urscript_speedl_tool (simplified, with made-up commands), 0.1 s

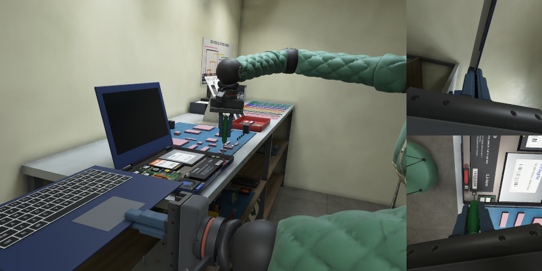R 88 234 1028, 0 100 0, -99 0 12, 17. L -99 254 456, -93 0 37, 0 -100 0, 3. Base. Camera 343, 1 23 97, 100 -6 0

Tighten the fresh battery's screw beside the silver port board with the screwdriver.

right: speedl(in_tool([0.002, -0.005, -0.001, -0.02, 0.00, -2.04]), a=5)
right: rq_move(255)
left: speedl(in_tool([0.000, 0.000, 0.000, 0.00, 0.00, 0.00]), a=5)
left: rq_move(255)
set_base([0.000, 0.000, 0.00])
